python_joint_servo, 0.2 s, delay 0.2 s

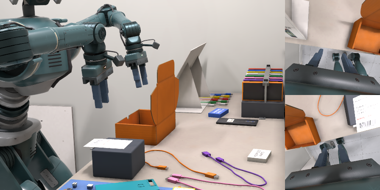R joints 105 65 -95 136 -78 82 -97, 315 -192 163, 4 15 -99, -21 -96 -16, 35. L joints 126 61 -123 132 -86 72 -126, 370 227 147, 18 -5 -98, -21 -98 1, 60. Torso joints 362. Base. Camera 646 -1473 432, -16 97 -19, 99 15 -3
right.servo_j([1.840, 1.142, -1.659, 2.381, -1.366, 1.437, -1.689])
right.gripper.move(0.035)
left.servo_j([2.207, 1.069, -2.155, 2.295, -1.505, 1.255, -2.193])
left.gripper.move(0.060)
torso.move(0.362)
base.move(0.000, 0.000, 0.000)

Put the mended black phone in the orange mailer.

right.servo_j([1.842, 1.142, -1.658, 2.383, -1.365, 1.438, -1.687])
left.servo_j([2.209, 1.073, -2.156, 2.299, -1.506, 1.256, -2.193])
base.move(0.031, -0.016, 0.000)
